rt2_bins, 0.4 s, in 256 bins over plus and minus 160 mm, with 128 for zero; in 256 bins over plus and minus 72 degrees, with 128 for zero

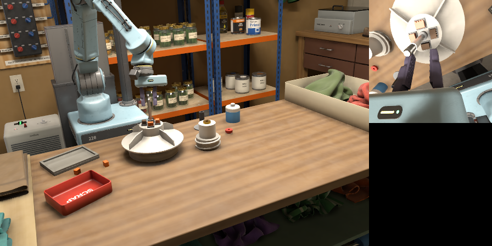R 521 98 168, 32 -14 -94, -38 -93 1, 27. Base. Camera 1591 -224 521, -86 37 -37, 42 91 -6

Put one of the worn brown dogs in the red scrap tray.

0 128 128 116 128 127 129 158 128 128 128
